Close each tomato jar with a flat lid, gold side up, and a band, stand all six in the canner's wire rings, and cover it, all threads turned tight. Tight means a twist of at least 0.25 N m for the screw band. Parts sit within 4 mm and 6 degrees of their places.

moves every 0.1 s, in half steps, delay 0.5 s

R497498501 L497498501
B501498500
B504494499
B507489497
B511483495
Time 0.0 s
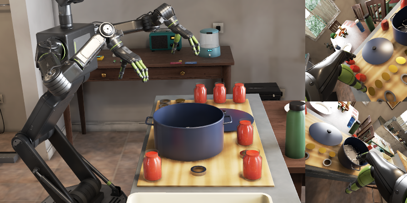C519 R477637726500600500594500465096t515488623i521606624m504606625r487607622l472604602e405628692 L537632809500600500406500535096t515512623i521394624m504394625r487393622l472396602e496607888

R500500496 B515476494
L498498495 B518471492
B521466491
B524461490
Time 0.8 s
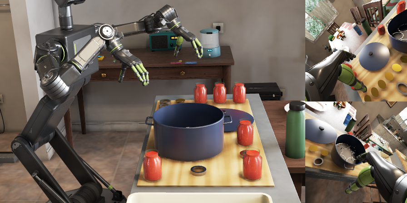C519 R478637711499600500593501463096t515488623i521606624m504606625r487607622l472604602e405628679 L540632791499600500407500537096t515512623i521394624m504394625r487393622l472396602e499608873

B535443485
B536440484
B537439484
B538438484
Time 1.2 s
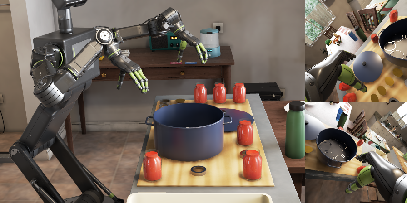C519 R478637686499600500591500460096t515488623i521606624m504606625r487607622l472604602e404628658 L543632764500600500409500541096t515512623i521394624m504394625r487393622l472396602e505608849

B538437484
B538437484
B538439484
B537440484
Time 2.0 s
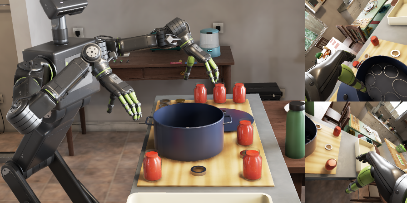C519 R474637617499600500587501451096t515488623i521606624m504606625r487607622l472604602e397628597 L545632689500600500413500549096t515512623i521394624m504394625r487393622l472396602e515607779

B529453488
B526457489
B523462490
B520467491
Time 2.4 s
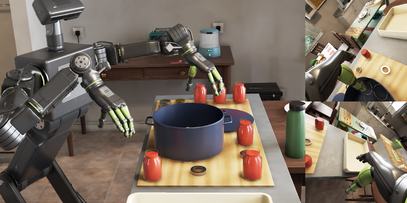C519 R469637584499600500585501447096t515488623i521606624m504606625r487607622l472604602e392627568 L544632653499600500415499553096t515512623i521394624m504394625r487393622l472396602e518607743

B518472492
B514477494
B511483496
B507489497
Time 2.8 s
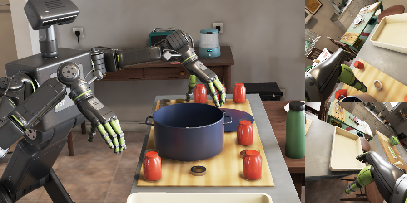C519 R465637558500600500583501444096t515488623i521606624m504606625r487607622l472604602e387627544 L542632624500600500417499556096t515512623i521394624m504394625r487393622l472396602e520607715

B503495499
hold
hold
hold
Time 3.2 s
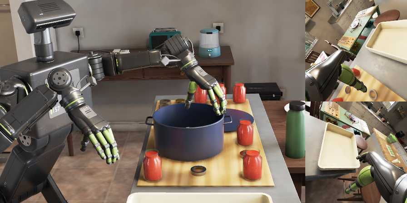C519 R462637544500600500582501442096t515488623i521606624m504606625r487607622l472604602e383627530 L540632608500600500418499558096t515512623i521394624m504394625r487393622l472396602e520607697

hold
hold
hold
L498498504i501500500r500513502l500503502
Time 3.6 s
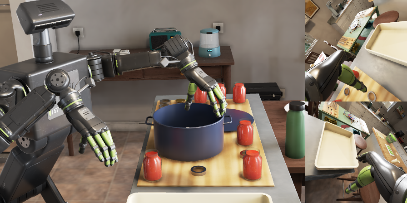C519 R461637542500600500582500442096t515488623i521606624m504606625r487607622l472604602e382627526 L540632606500600500418500558096t515512623i521394624m504394625r487393622l472396602e520607693

Li502500500m501500500r501546492l502524507
Li502500500m502500500r502561468l506556494
Lr502548450l507560465
Lr502521459l504537454
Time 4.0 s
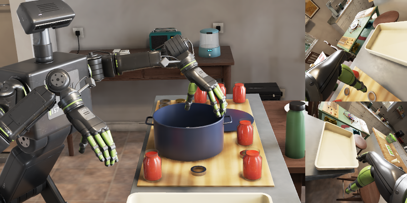C519 R461637541499600500582501442096t515488623i521606624m504606625r487607622l472604602e382628526 L540632606499600500418500558096t515512623i521394624m504394625r487393622l472396602e520607693

Ll501508468
Ll500499486
R498498504 Lt500498501i500503501m500502500r500499494l501499494
R501500518509502499500e504498500 L516508503500498500500t500488501i500515501m500512500
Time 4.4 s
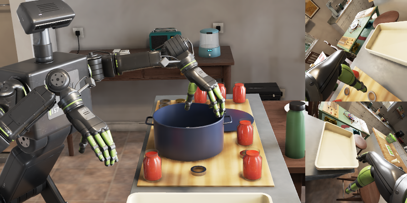C519 R461637542499600500582500442096t515488623i521606624m504606625r487607622l472604602e382628526 L540632606500600500418500558096t515512623i523395624m505394625r488450602l476440605e520607693

R506504537522504499500e501492498 L540520504500496500500t500489501
R512506559538508497500e513498501 L566538508500492500500t500487501i501511500m500512500
R513506577552512496500 L589550512498488499500t500497500i501499500m500501500
R513500601568516499500 L596562519499486497500t500487501i500505501m500506500r500500498l500500499
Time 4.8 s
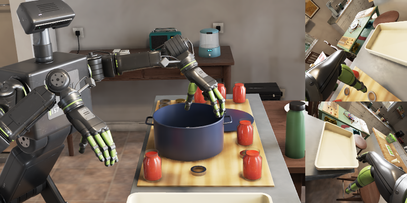C519 R461637542499600500582501442096t515488623i521606624m504606625r487607622l472604602e382628526 L540632606500600500418500558096t515512623i523395624m506394625r490461571l478461562e520608693

R514490621584520503500 L596566525499486497500t500496500i500504500r500500499l500500501
R513478627589526510500 L590572534499484497500i500502500l500500501
R512470620588528518500 L584576542499484497500t500501499i500501499m501503500r500500501
R509460611588530524500 L572576550499486497500t500489499i499503499m500506499r500500499l500500499e498526519
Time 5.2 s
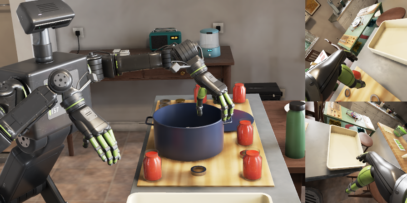C519 R462638549501599516580509440096t515488623i521606624m504606625r487607622l472604602e383627526 L548637606499600500417499555077t515500624i523410626m506406625r490460566l479461559e520610693

R507452601585530530500 L561574556499488497500t500501500i500499500m500501500r500500499
R505444591583528535500 L545560552499490497500t500502500i500499500r500500501l501500500
R505438580581524539500 L528544540498492499500r500500501l500500501
R506438568581524545500 L515524526i500501500
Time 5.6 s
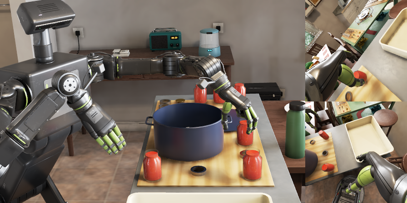C519 R466635579505569572567551446096t515488623i521606624m504606625r487607622l472604602e390633528 L571654613500600500410500544066t515493625i524413626m506412625r490460565l479461560e520617694

R505438559580522552500 L504508510
R505440550578520557500 L497498501501500498500
R506440542575516558500
R508440532571512558500 L496496498
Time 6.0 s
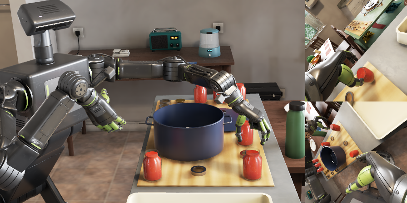C519 R468622601514517598541589478096t515488623i521606624m504606625r487607622l472604602e398641532 L583669624501600500407501537064t515492625i523413625m506414625r490460566l479461559e520623698

R510444524568508559500
R514450519567506561500
R515456515567504563500
R517462512566500565500
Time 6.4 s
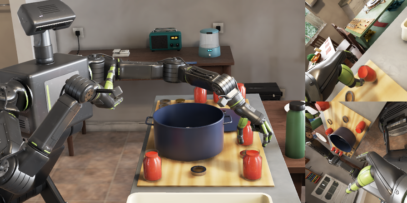C519 R470607613533471590502595530096t515488623i521606624m504606625r487607622l472604602e403647536 L585671626501600500407501536064t515493624i523414625m506413625r490460566l478461560e520624700

R519464506567498568500
R522468499568496566500
R524474495567496563500
R527482492566494565500
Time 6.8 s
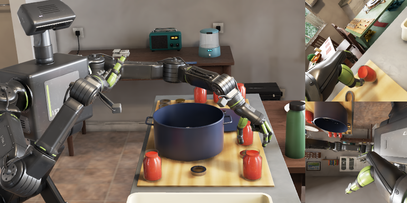C519 R474595617557451566468561572096t515488623i521606624m504606625r487607622l472604602e406651539 L585671626502600500407502536064t515493624i523414626m506413625r490460566l478461560e520624700

R533486488570492567500
R537494485572494565500
R539504486571494563500
R538512483570496560500
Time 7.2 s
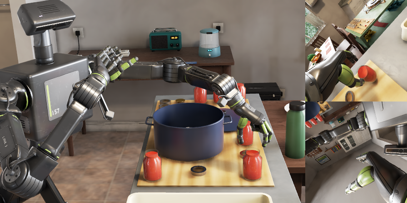C519 R481588617580459545451498587096t515488623i521606624m504606625r487607622l472604602e407653541 L585671626502600500407502536064t515493624i523414626m506413625r490460566l478461560e520624700

R539518480571496558500
R540526478573498557500
R539536475573500557500
R538548473572504555500
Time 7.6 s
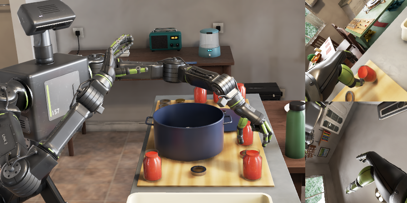C519 R489588615593484534464435567096t515488623i521606624m504606625r487607622l472604602e406650539 L585671626502600500407502536064t515493624i523414626m506413625r490460566l478461560e520624700

R540560472572510555500e513534531
R537570470572514557500
R529580469570518556500
R520592467568524555500
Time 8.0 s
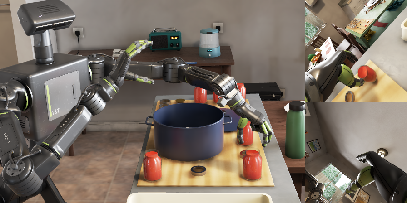C519 R499594610593509535502402521096t515488623i521606624m504606625r487607622l472604602e408650539 L585671626502600500407502536064t515493624i523414626m506413625r490460566l478461560e520624700

R511598470566530554500e515550552
R496608468564536553500e510546554
R484618467563544557500e509542551
R471612466553546555500e509528541
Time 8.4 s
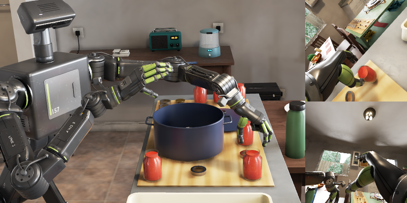C519 R507609605587529539542415468096t515488623i521606624m504606625r487607622l472604602e410657545 L585671626502600500407502536064t515493624i523414626m506413625r490460566l478461560e520623700

R462598466540542550500e507512520
R469566485523530532500e506508516
R489530511509516508500e508510521
R500508520503508497500
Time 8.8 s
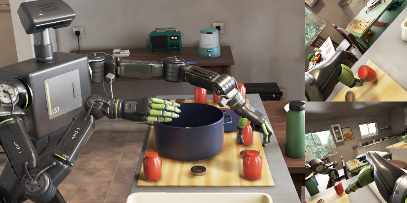C519 R509632598581545538555464425096t515488623i521606624m504606625r487607622l472604602e412668556 L585671626502600500407502536064t515493624i523414626m506413625r490460566l478461560e520624700

hold
hold
hold
hold
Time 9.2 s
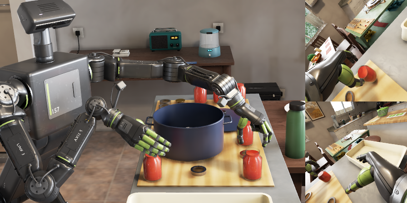C519 R503651593575559531538500407096t515488623i521606624m504606625r487607622l472604602e413672563 L585671626502600500407502536064t515493624i523414626m506413625r490460566l478461560e520624700

hold
hold
hold
hold
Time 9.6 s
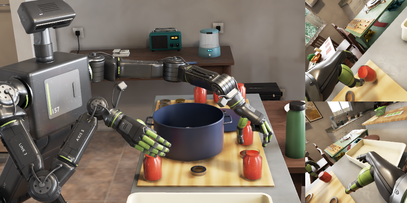C519 R503651596576557530536500407096t515488623i521606624m504606625r487607622l472604602e414674565 L585671626502600500407502536064t515493624i523414626m506413625r490460566l478461560e520624700

R496496500 L496494500
R494496499 L494494499
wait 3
L498514504
L500530504
L500538504
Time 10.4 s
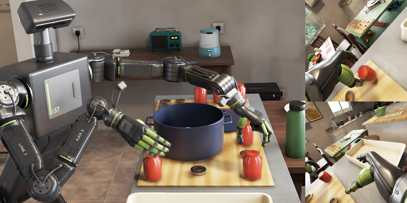C519 R503651596576557530536500407096t515488623i521606624m504606625r487607622l472604602e414674565 L585671626502600500407502536064t515493624i523414626m506413625r490460566l478461560e520623700

L499534502
L496526500
L496516500
hold
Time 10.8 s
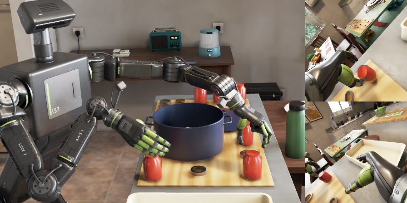C519 R503651595576557530536500407096t515488623i521606624m504606625r487607622l472604602e414674565 L585673627502600500407502536064t515493624i523414626m506413625r490460566l478461560e519624700

L497500501
hold
Lt500488500i500511500m500512500
hold
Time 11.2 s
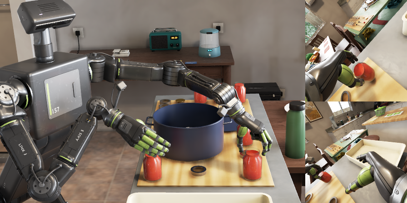C519 R503651595576557530536500407096t515488623i521606624m504606625r487607622l472604602e414674565 L585680627502600500407502536064t515493624i523414626m506413625r490460566l478461560e519627700

Lt500489500i500511500m500512500
Lt500499500i500500499m500500499l501500499
Lt500492499i500502499m500502499r500499498l501500498
L496498498t501485497i499506499m500505498r500500497l501500497
Lt501485497i499508499m500507498r500500497
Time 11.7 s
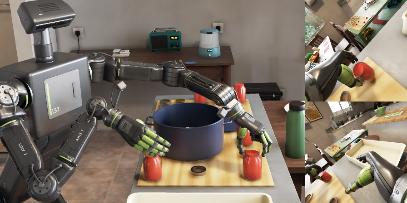C519 R503651595576557530536500407096t515488623i521606624m504606625r487607622l472604602e414674565 L585681627502600500407502536059t515490625i524416626m506416625r490460566l478461560e519628700

Lt501483497i499511499m500510498r500500497l501500497
Lr500500497
Li499510499r500500497l500500498
Lr500500497l500500498
hold
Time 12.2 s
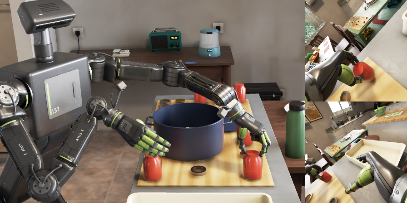C519 R503651595576557530536500407096t515488623i521606624m504606625r487607622l472604602e414674565 L585681627502600500407502536045t515482624i524422625m506423625r490460564l479461558e519628700

Lr500499497l500499498
L496496498
hold
Lt503482497m500508498r499499499l500499499
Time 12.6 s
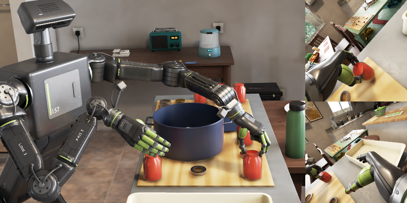C519 R503651596576557530536500407096t515488623i521606624m504606625r487607622l472604602e414674565 L585681627502600500407502536044t515483624i524424625m506424625r490460561l479461555e519628700

hold
hold
L492480499r500498499l500499499
L484460502
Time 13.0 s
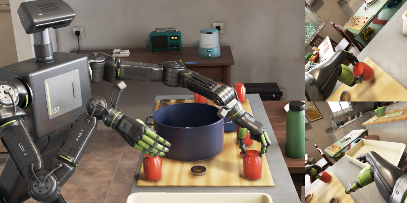C519 R503651595576557530536500407096t515488623i521606624m504606625r487607622l472604602e414674565 L585681627502600500407502536044t514483624i524424625m506424625r490459557l479460553e519628700

L466436507498506499500
R496496500 L444422515498514499500
L422418521500522500500
R498496504501498498500t500505501i500495501m500495500r500495500l500497502 L407424524500526500500
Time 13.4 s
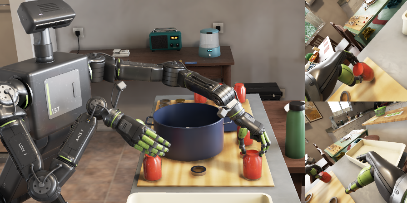C519 R503651595576557530536500407096t515488623i521606624m504606625r487607622l472604602e414674565 L585681627502600500407502536044t515483624i524424625m506424625r490459557l478459552e519628700

R508498521504490491500 L403430524500530500500
R521498544509480480500t500505501i500493501m500495500r500495500l500497502 L403432524502532501500
R536498569517468464500t500504500i500496500m500495500r500495500l500496502e470526513 L403430524502532501500t500483496e483472551
R546500585527458453500t500508501i500497500m500498500e463530515 L401430523499530502500
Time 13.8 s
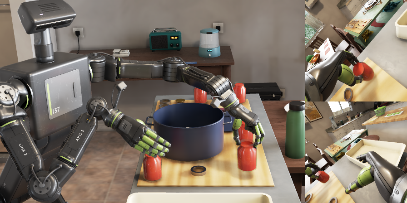C519 R503651595576557530536500407096t515488623i521606624m504606625r487607622l472604602e414674565 L578670628502600499408502540044t516483624i524423626m506424625r490457556l478458551e519624707

R551502589531454452500t500502500m500497500 L406436523501528503500
R553502585531458459500 L413440520502524501500
R545502569522474474500i500501500 L433450515500518500500
R533502549510490491500 L451464512499512502500
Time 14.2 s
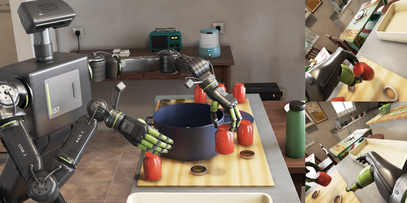C519 R506650601578551537543500410092t515493624i521600625m504601625r488602622l472601604e412675567 L559656633502600499419502558044t516483624i524423626m506424625r490457556l478458551e515620720

R519498528 L473478506
hold
hold
R495498496501500498500
